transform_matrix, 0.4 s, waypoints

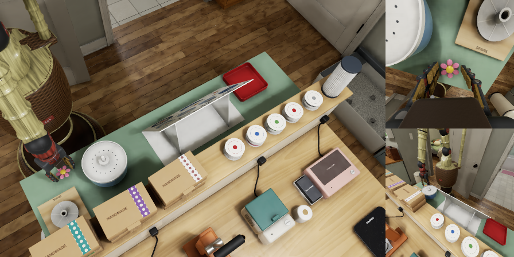R 449 -71 831, 1 0 -100, 25 -97 0, 62. Base. Camera 1043 -52 2114, -29 35 -89, 66 75 8
matrix: 0.968 0.252 0.006 0.449 0.252 -0.968 0.004 -0.071 0.007 -0.002 -1.000 0.831; gripper: 0.062
base: 0.000 0.000 0.000

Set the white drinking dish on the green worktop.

matrix: 0.969 0.248 0.010 0.455 0.248 -0.969 0.003 -0.059 0.011 -0.001 -1.000 0.940
